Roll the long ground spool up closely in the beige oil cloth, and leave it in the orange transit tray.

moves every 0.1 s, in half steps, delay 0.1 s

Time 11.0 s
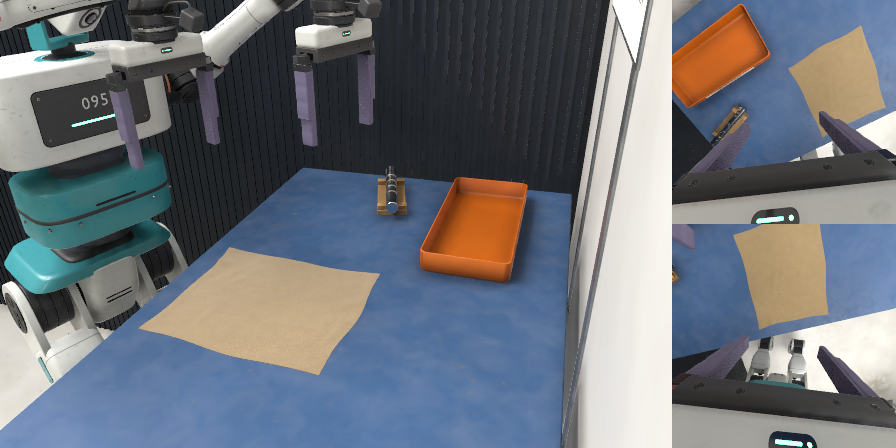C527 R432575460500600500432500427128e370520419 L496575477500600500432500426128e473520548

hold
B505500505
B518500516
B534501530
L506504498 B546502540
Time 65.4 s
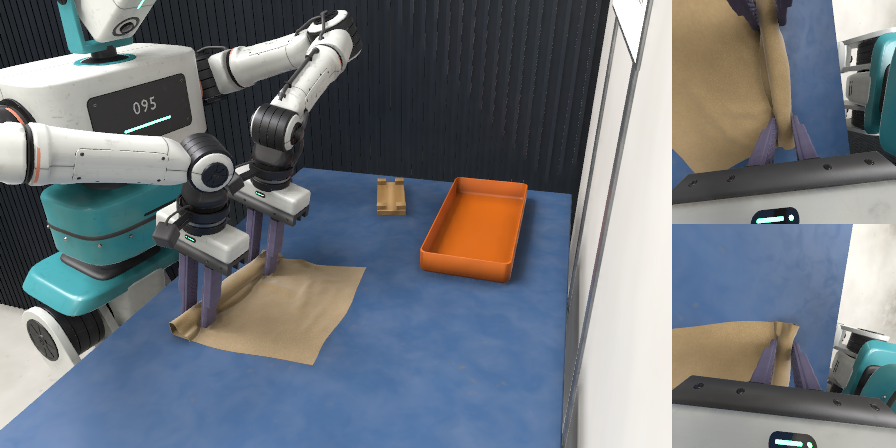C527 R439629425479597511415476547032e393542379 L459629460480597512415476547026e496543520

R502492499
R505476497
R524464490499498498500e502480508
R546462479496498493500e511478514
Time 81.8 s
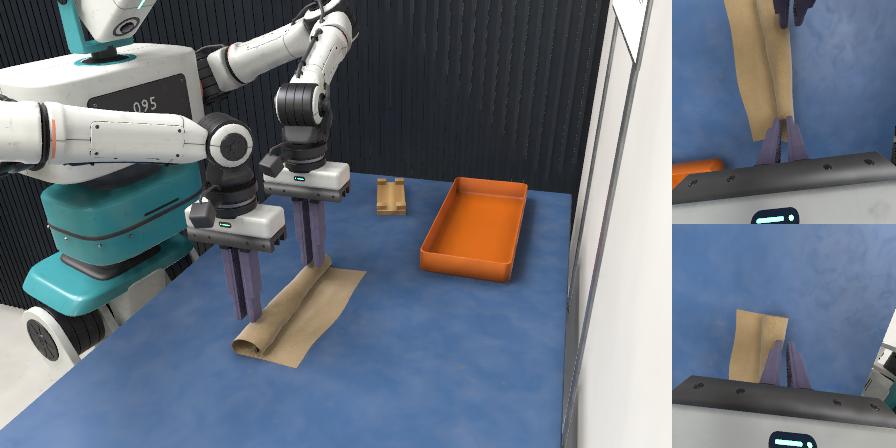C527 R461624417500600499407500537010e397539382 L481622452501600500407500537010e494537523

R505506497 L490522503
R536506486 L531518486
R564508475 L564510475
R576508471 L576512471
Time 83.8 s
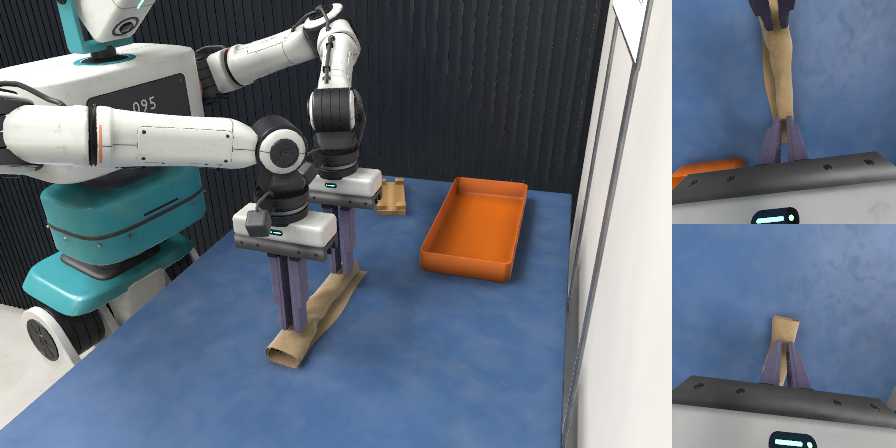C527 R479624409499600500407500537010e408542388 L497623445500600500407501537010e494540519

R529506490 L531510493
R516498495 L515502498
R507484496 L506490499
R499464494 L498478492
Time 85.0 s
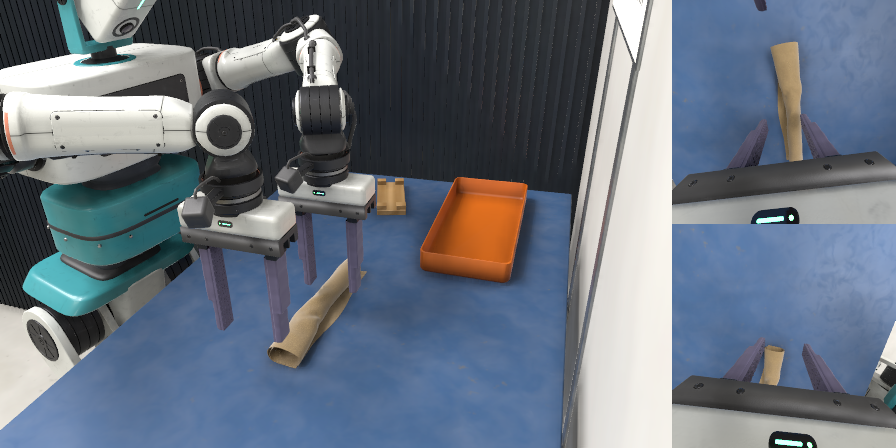C527 R466611390500600499407501537069e393538380 L491618427500600501407500536065e485543501

R470496474
R486498485
hold
hold
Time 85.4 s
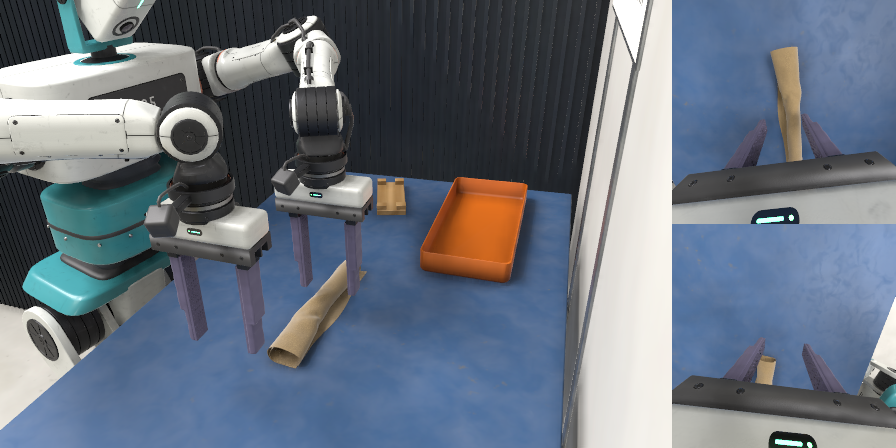C527 R460610385500600499407500537069e386538377 L491618426500600501407500536065e484543500

hold
L468508512
L438516525
L433518528
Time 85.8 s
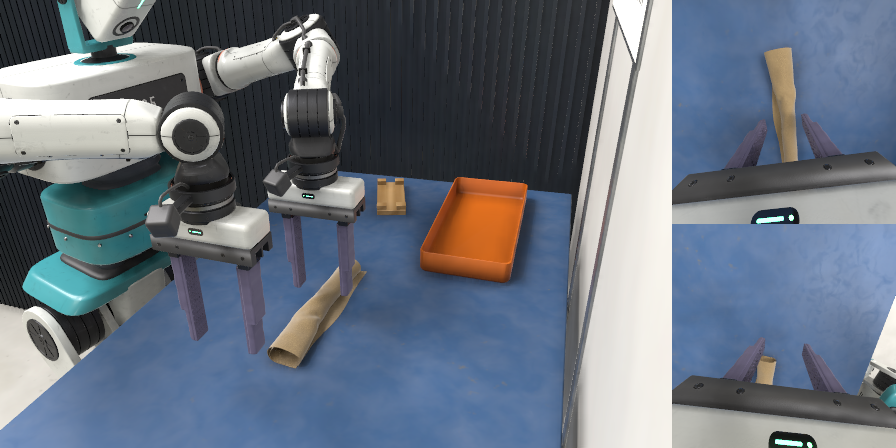C527 R460610385500600499407500537069e386538377 L486619428501600500407500537065e485542501

L443520522e503488512
L468522512e499496503
L492520502
L513514495
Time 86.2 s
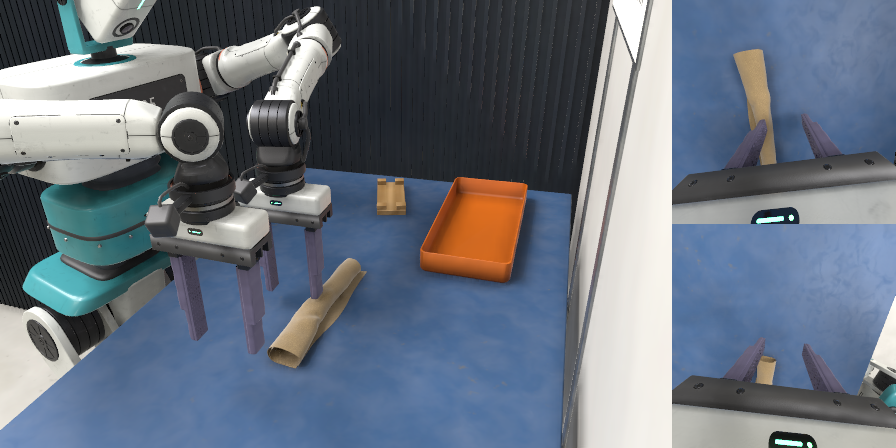C527 R460610385500600499407500537069e386538377 L476623432501600500407501536065e486540504

L529512490
L535510488
R500502500 L530508491
L517500494
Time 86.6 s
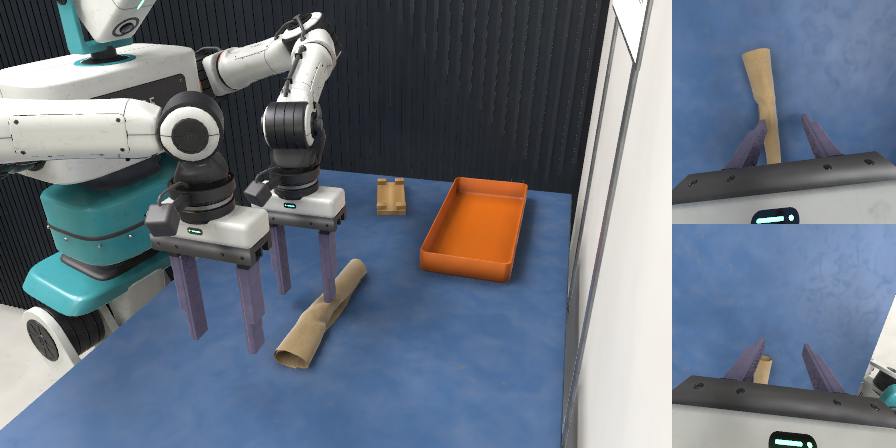C527 R460610386500600499407500537069e386538377 L482624429501600500407501536065e486542503

L510488497
L517478494
L529474490
L529482490
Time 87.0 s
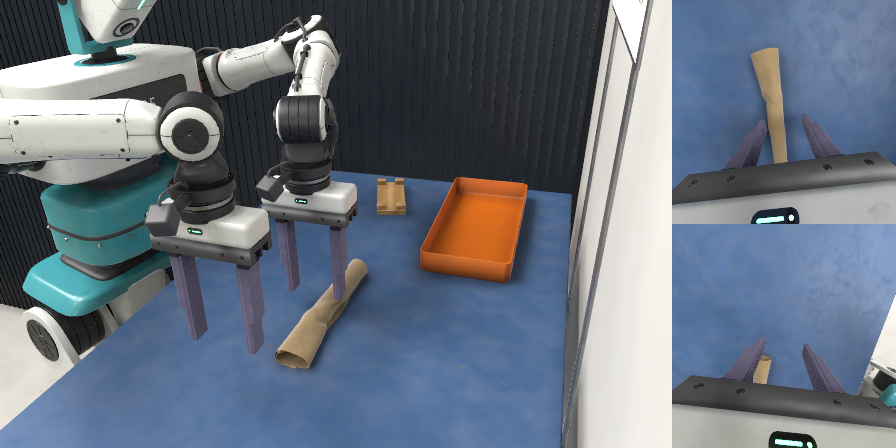C527 R460610386500600499407500537069e386538377 L486620428501600500407500537065e485543502

L523492491e493500488
L513498495
hold
hold
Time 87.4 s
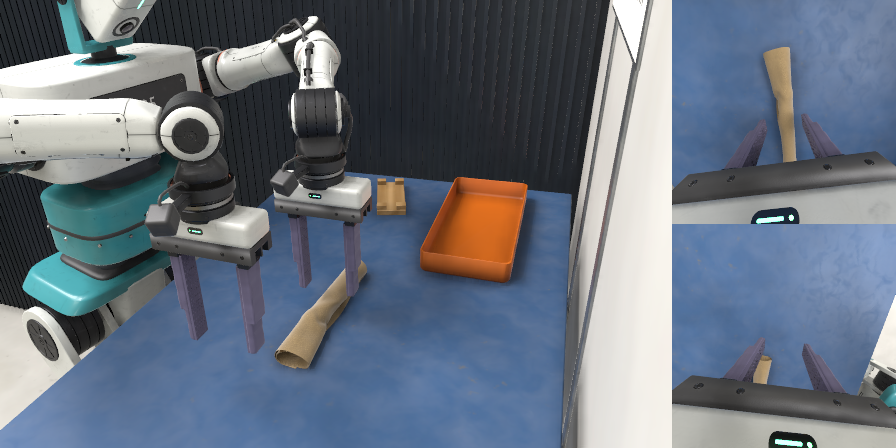C527 R460610386500600499407500537069e386538377 L490619426500600501407500537065e484543500

L497518499500502500497
L496536498500506500500
L497546499500506500500
L500542500500506500500
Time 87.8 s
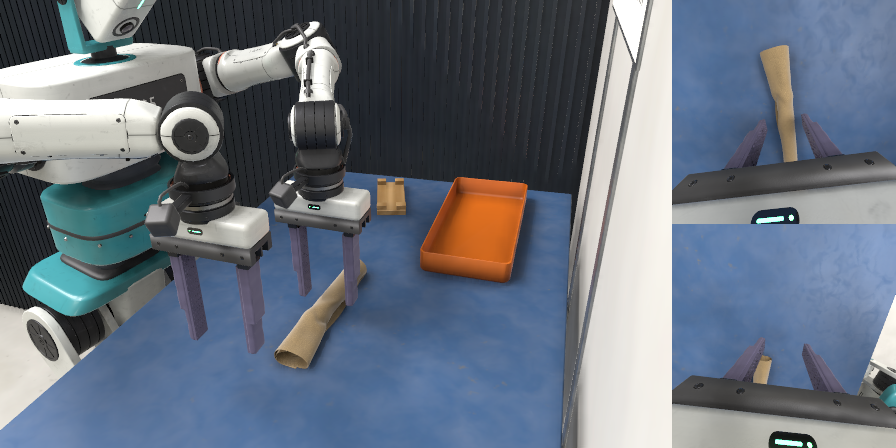C527 R460610386500600499407500537069e386538377 L490624426500600501408500539065e484545500

L500532500
L499520498
L500510500
hold
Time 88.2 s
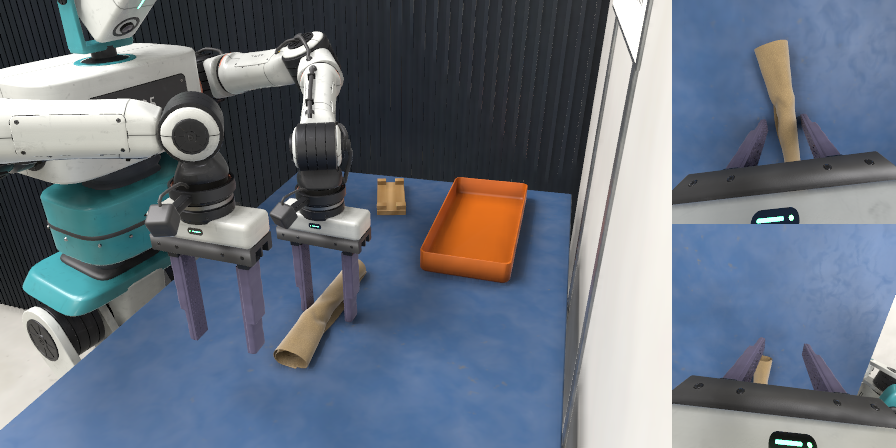C527 R460610386500600499407500537069e386538377 L490630426500600501409500541062e485550499

L500500500
L500500500500500500460
L498500501500500500460
L498500501500500500460
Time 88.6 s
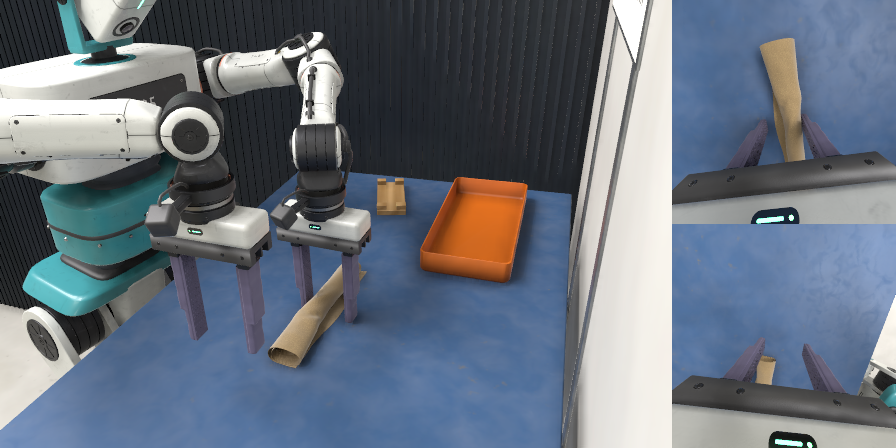C527 R460610386500600499407500537069e386538377 L490630426500600501409500541062e485550499

hold
L502500499500500500460
L503500498500500500490
L502500499500500500490
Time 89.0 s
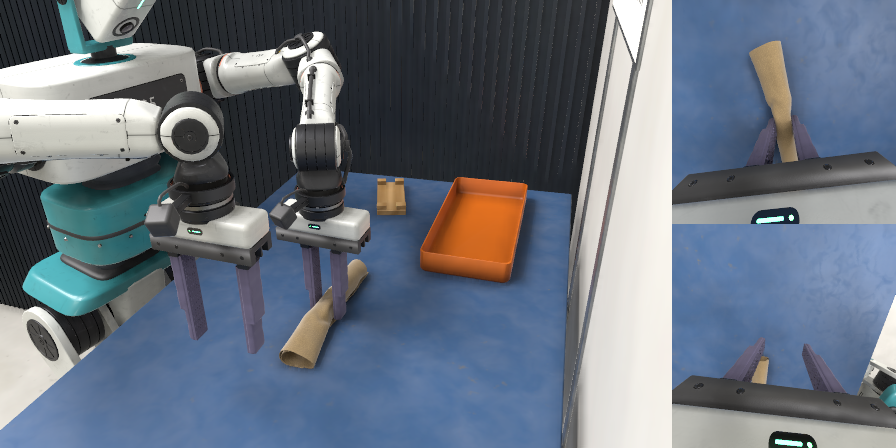C527 R460610386500600499407500537069e386538377 L490630426500600501409500541028e485549500

L500500500499500498490
hold
hold
hold
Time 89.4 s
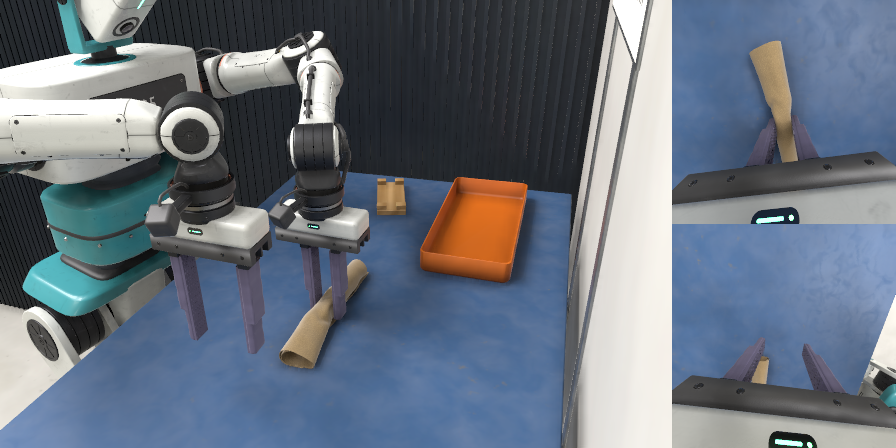C527 R460610386500600499407500537069e386538377 L490630426501600500409501541027e485549500

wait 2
L502482499e496486500
L502460499e494474501
L502430499e493464504
L502406503e493458509
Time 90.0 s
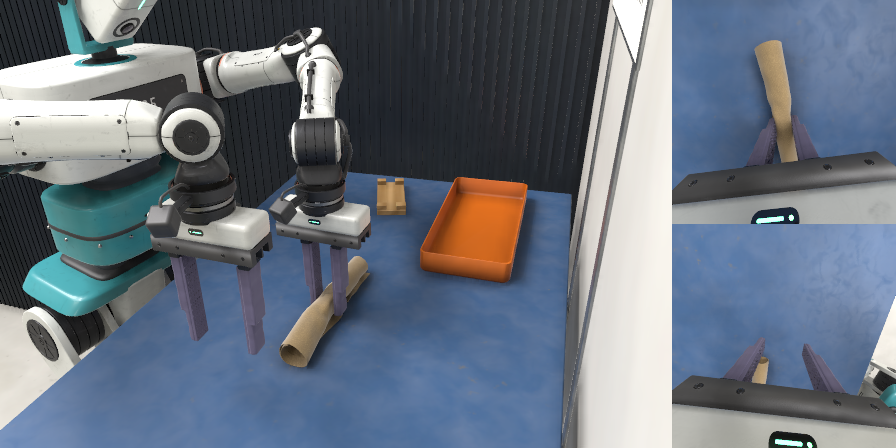C527 R460610385500600499407500537069e386538377 L490627426500600501409500541027e485547500

L519404519e501458521
L538418536500498500500e510462536
L559454556e524474551
L573486571500498500500e535490563
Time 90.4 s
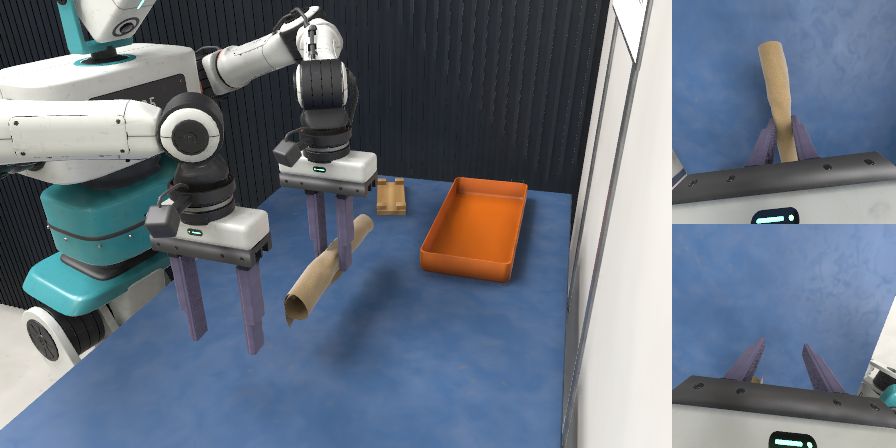C527 R460610386500600499407500537069e386538377 L494608430500600500409500540027e485539505

L579502577e537502566
L577504575502498499500e531504563
L577504575502496499500e526504559
L577504575e522506557
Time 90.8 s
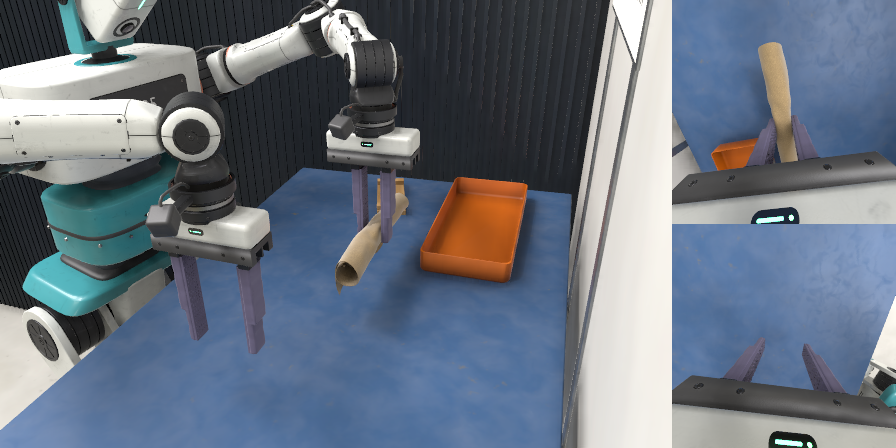C527 R460610386500600499407500537069e386538377 L511608446501600500408500539027e493538519

L579504577e518508554
L577502575500498500500e515510549
L577500575e514510543
L577502575502496499500e511512538
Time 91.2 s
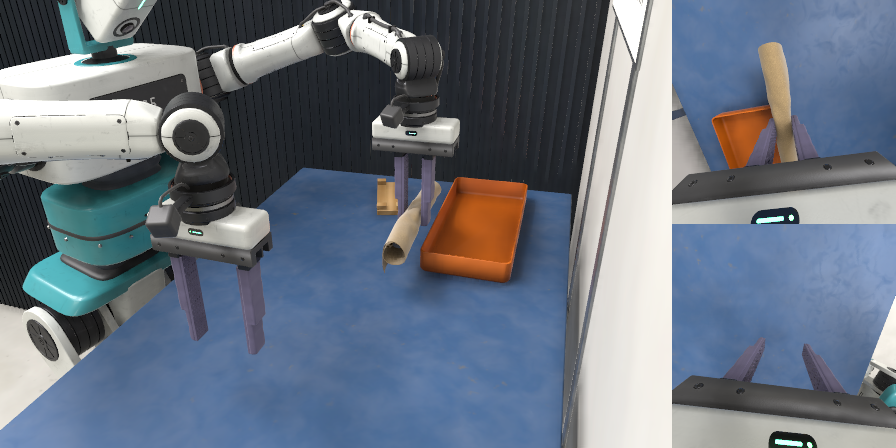C527 R460610386500600499407500537069e386538377 L531610465500600500407500537027e499541534

L577502575e509512530
L575502571e507516524
L565500561500498500500e505512516
L550500549e502508511
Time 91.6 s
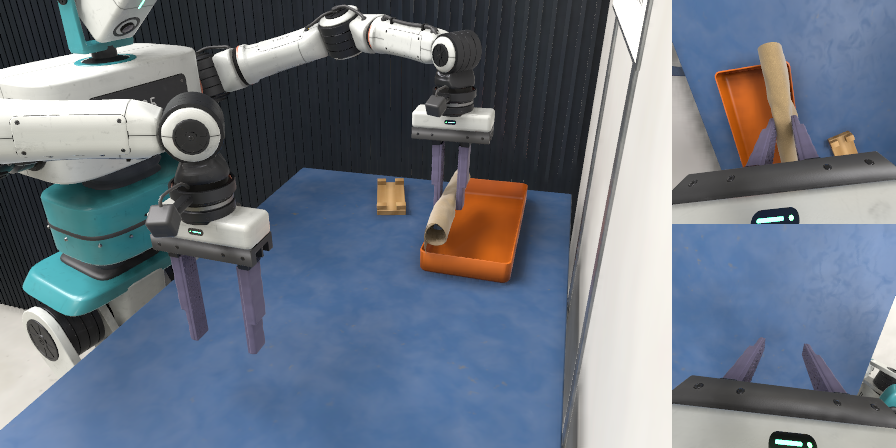C527 R460610386500600499407500537069e386538377 L546611479500600500407500536027e500544539

L534498533501498497500e503506505
L522496522e503504501
L511494510
hold
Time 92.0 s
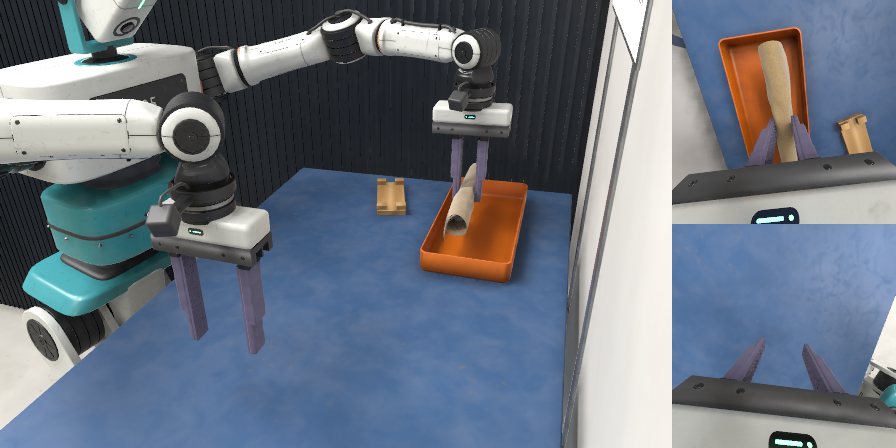C527 R460610386500600499407500537069e386538377 L554612487500600500406500535027e501546540

hold
hold
hold
hold
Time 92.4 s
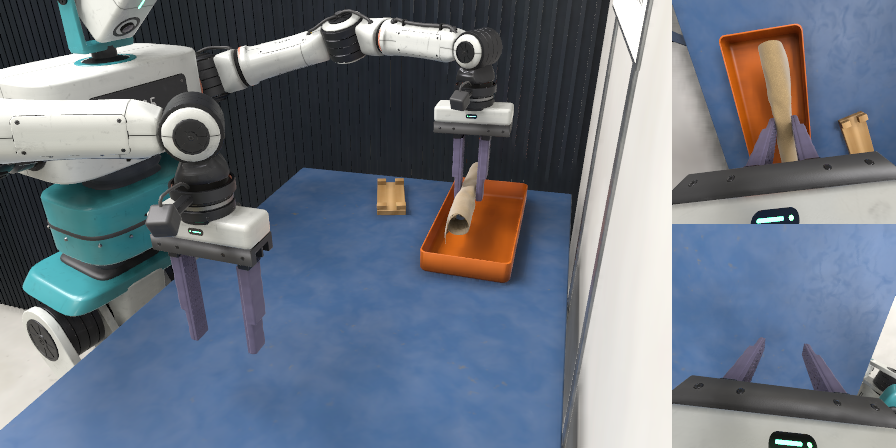C527 R460610386500600499407500537069e386538377 L555612488501600500406501535027e501546540

L497494499
hold
hold
hold
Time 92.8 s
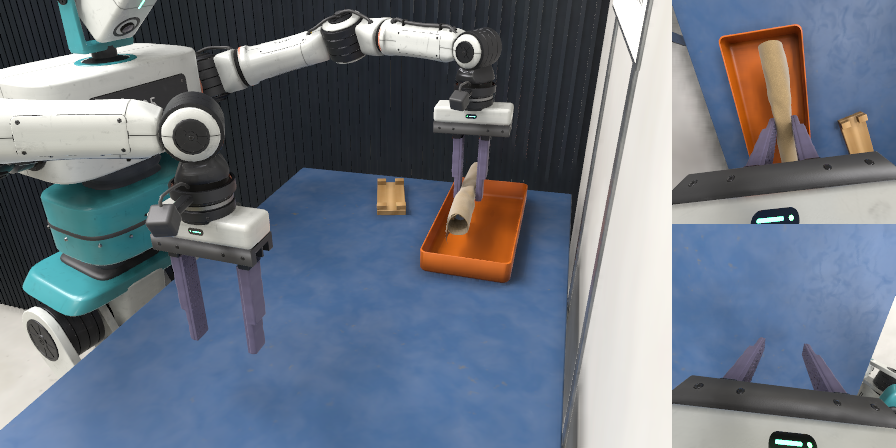C527 R460610386500600499407500537069e386538377 L555612488501600500406500535027e501546540

hold
hold
hold
L503516498
L510538497500502500500
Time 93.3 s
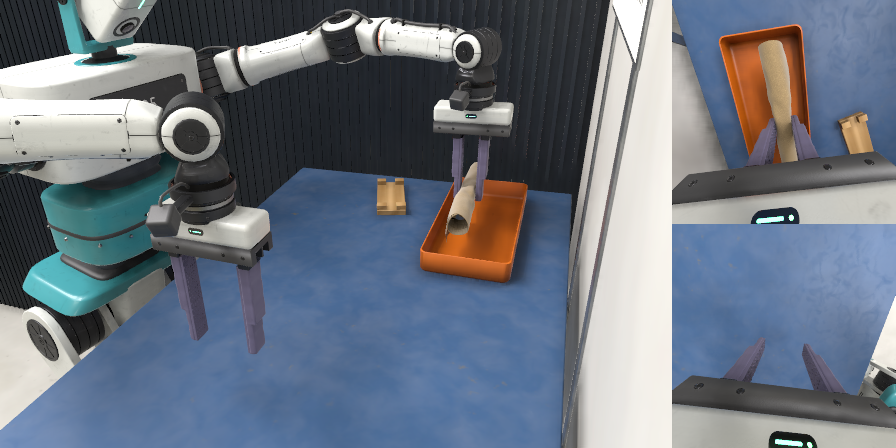C527 R460610386500600499407500537069e386538377 L555612488501600500406501535027e501546540

L510550497
L505548497
L496540500e504512502
L489530504e503504512
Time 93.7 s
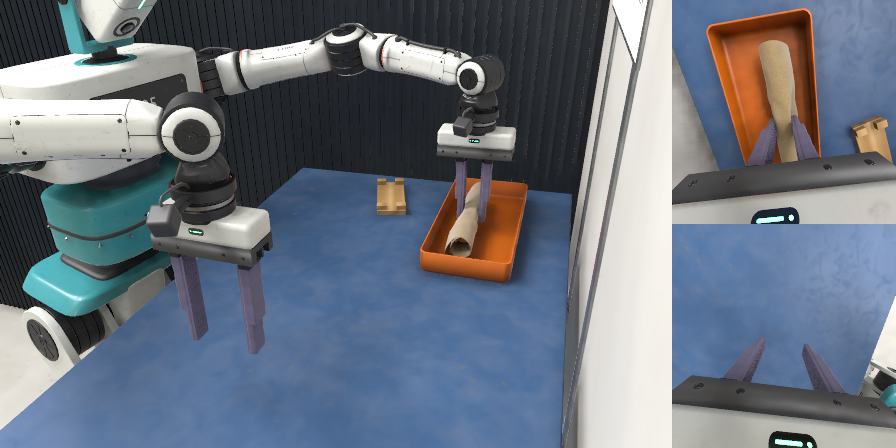C527 R460610386500600499407500537069e386538377 L556624487501600500407500536027e502551539

L489518504e503502512
L492514502500500500525e501504506
hold
hold
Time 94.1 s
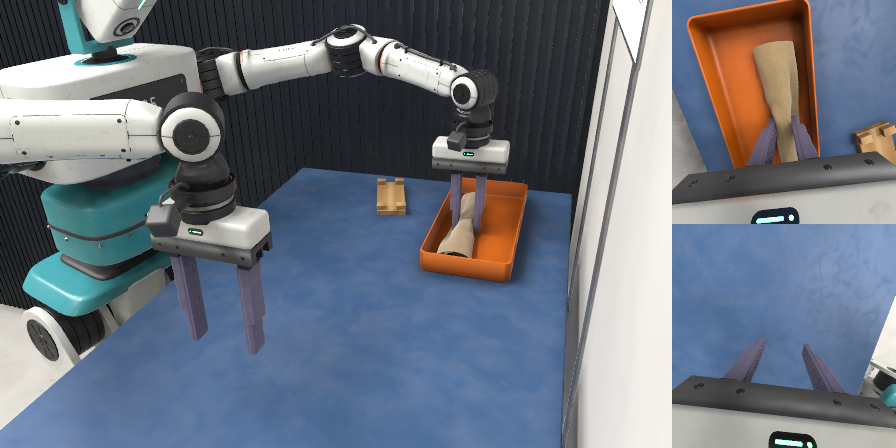C527 R460610386500600499407500537069e386538377 L555629488501600500407501536027e502552541

hold
hold
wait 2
L500502500
hold
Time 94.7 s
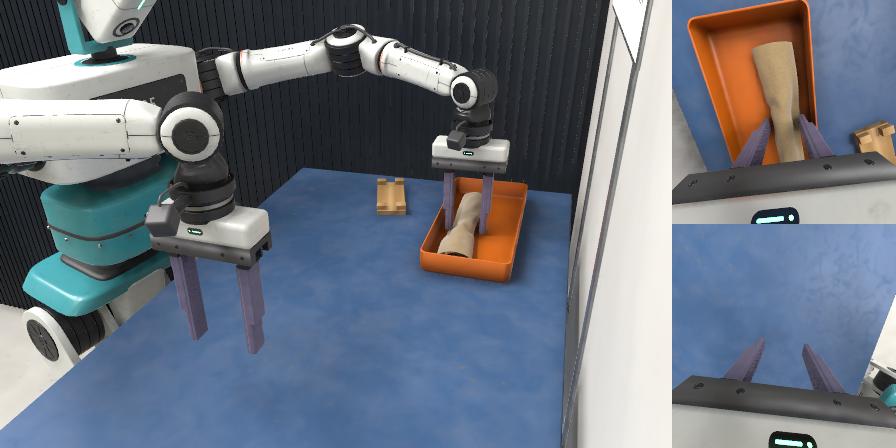C527 R460610386500600499407500537069e386538377 L555629488501600500407501536052e502552541

L501502502
L501502502
hold
hold
L500482500
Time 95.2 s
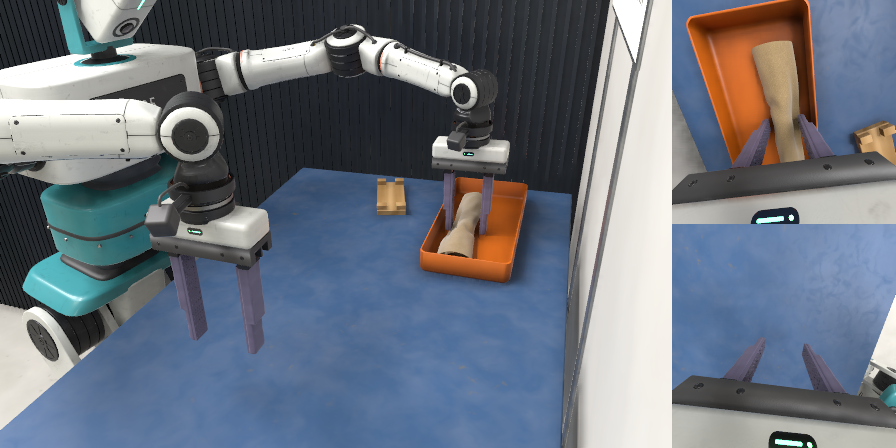C527 R460610386500600499407500537069e386538377 L555629488501600500407501536052e502553541

L500458500
L500432500
L493420504500500500540
L469422514500500500540e490452534
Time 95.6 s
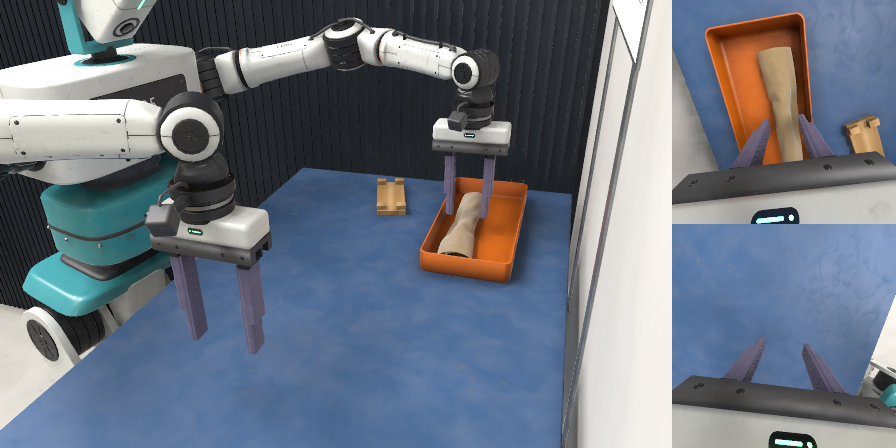C527 R460610386500600499407500537069e386538377 L554618488501600500407501536052e502549541

L444434527501500502540e488452561
L426454535501500502540e486464578
L419476537501500502540e484478582
L429490533499500503539e486488567
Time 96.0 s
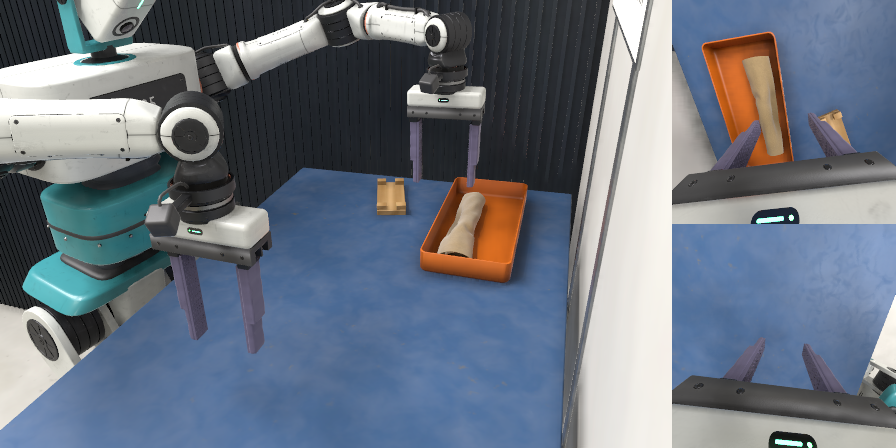C527 R460610386500600499407500537069e386538377 L542606494501600500407501536092e499540553

L445494526
L470498513
L490500503
L497500499501500502500
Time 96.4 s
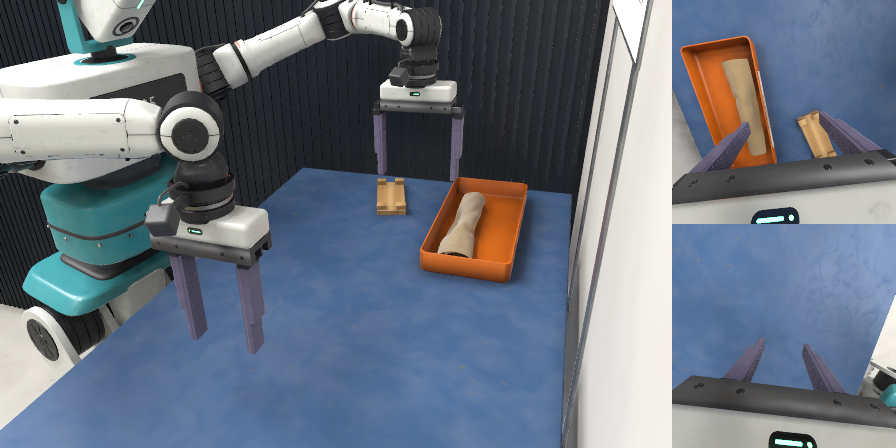C527 R460610386500600499407500537069e386538377 L532604498501600500407501536128e497538565

hold
hold
hold
L516510492499500494460
L534520482496500489460
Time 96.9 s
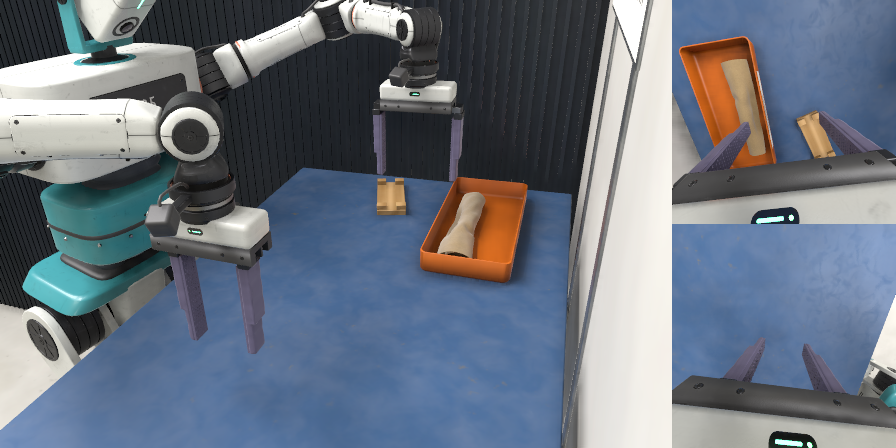C527 R460610386500600499407500537069e386538377 L532604498500600500407500536128e497538564

L548528476495500487460
L557534471495500487460
L559540467495500487460
L556544469495500487460e509514472
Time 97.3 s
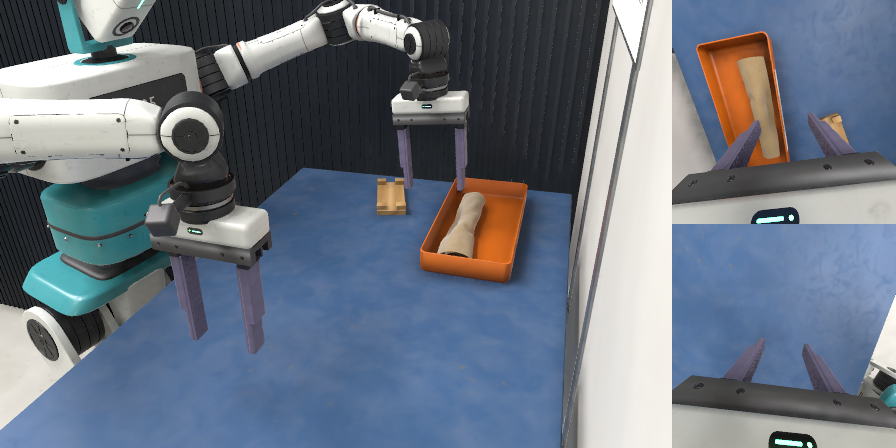C527 R460610386500600499407500537069e386538377 L542610493509600497407510535088e499541561

L539546479495500484460
L520544490495500484460
L507534496497500490460
L506530499497500495462
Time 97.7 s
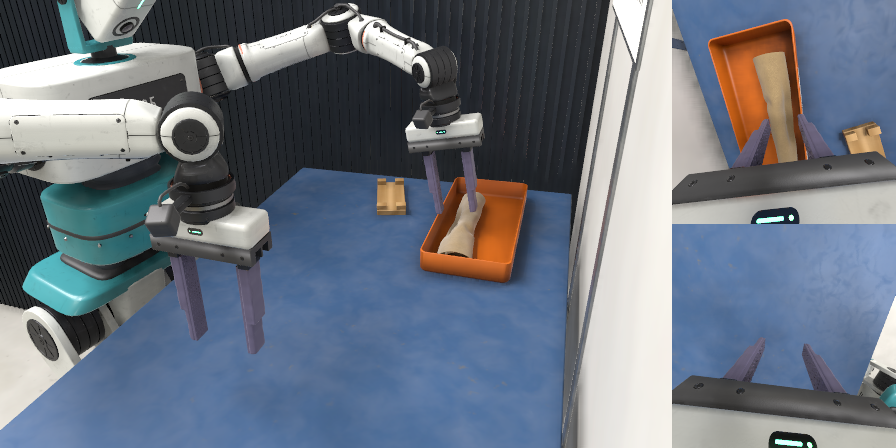C527 R460610386500600499407500537069e386538377 L550619488519598494408520535048e500544557

L506536499
L511538498
L523510491
L541510487
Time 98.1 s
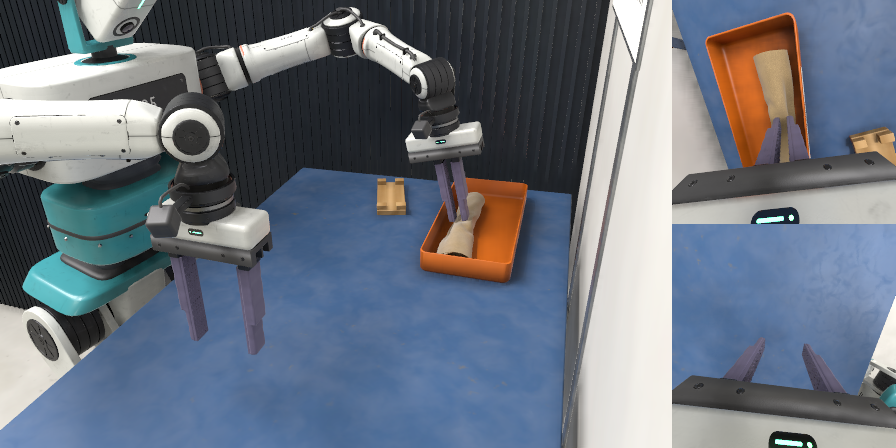C527 R460610386500600499407500537069e386538377 L551623488521597492409523535010e501546558

L552508483
L548508483
L537510487
L524510493
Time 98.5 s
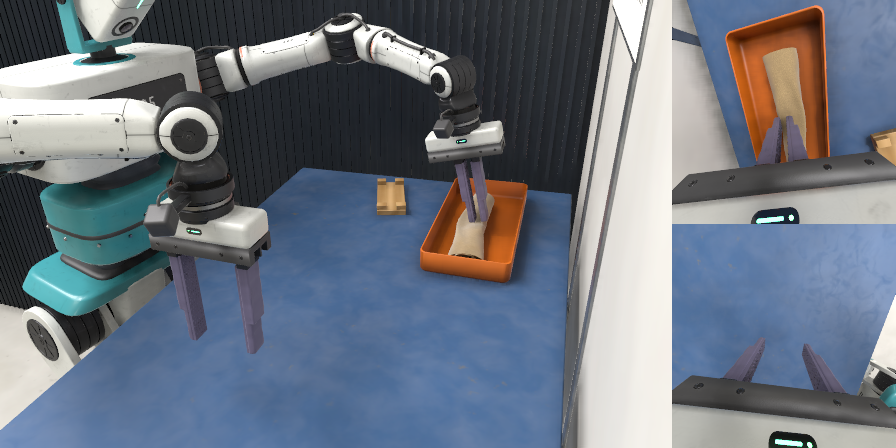C527 R460610386500600499407500537069e386538377 L561622484521597492409523535010e502549549

L512502497e498498489
L501492502e497488499
L477492509
L456496517
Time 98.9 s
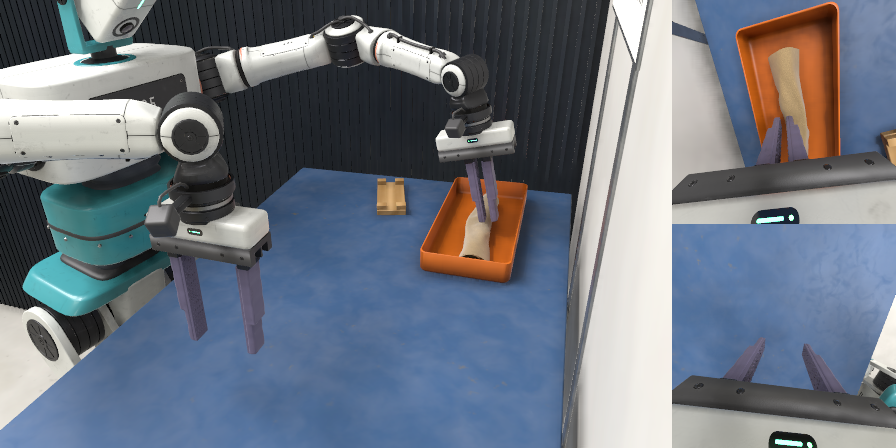C527 R460610386500600499407500537069e386538377 L564621483521598493409522535010e502548545

L464514514
L489530504
L519524493
L538510486
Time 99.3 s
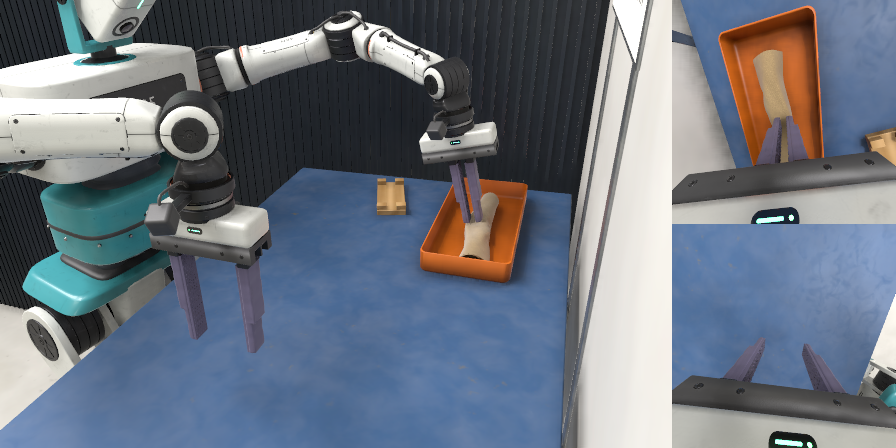C527 R460609386500600499407500537069e386538377 L558623485522597492409524535010e501548552

L548508483
L546508484
L535510488
L521510492
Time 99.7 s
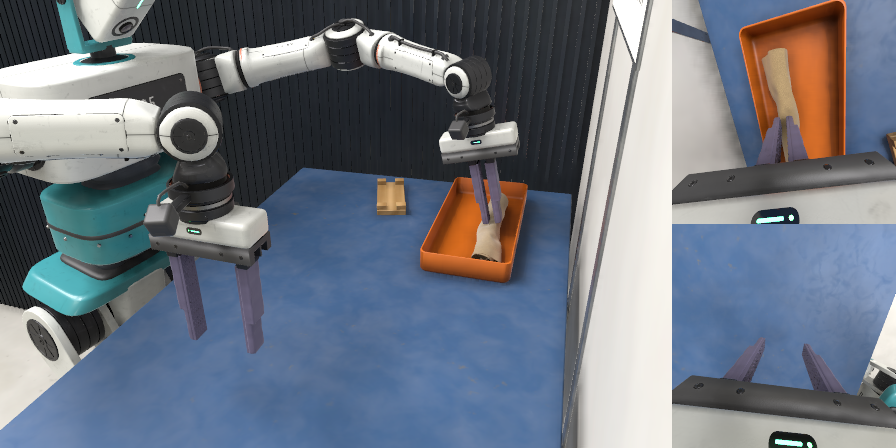C527 R460610386500600499407500537069e386538377 L567622482521597492409523535010e502551543

L511502496
L503492501e496488500
L480488510
L460486515
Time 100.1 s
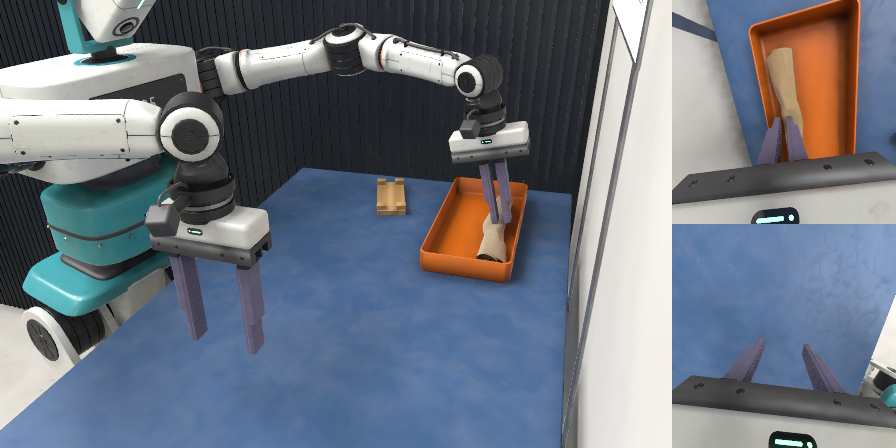C527 R460610386500600499407500537069e386538377 L569621481521598492409522535010e502551539

L469492511
hold
hold
hold
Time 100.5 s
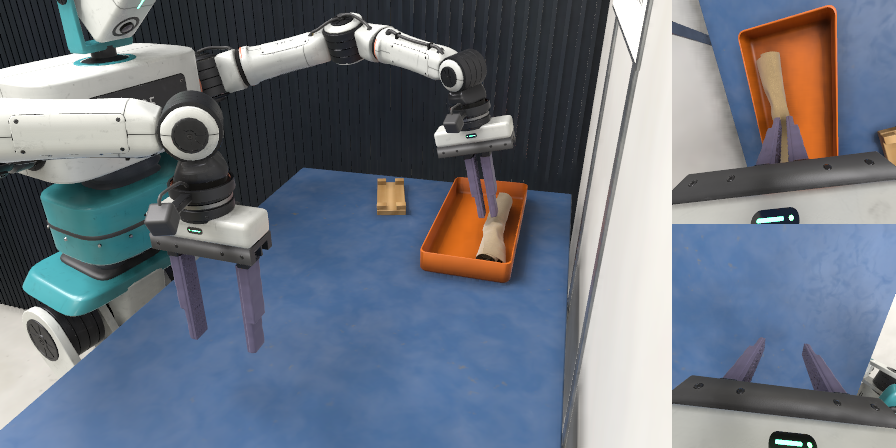C527 R460609386500600499407500537069e386538377 L564619483522597492409523535010e502548546

hold
hold
L500500500
L500498500
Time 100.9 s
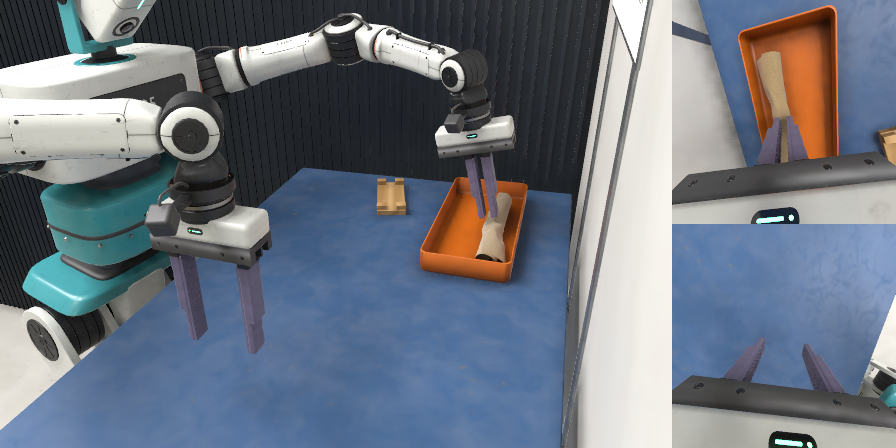C527 R460610386500600499407500537069e386538377 L564619483521597492409522535010e502548546

hold
hold
hold
hold
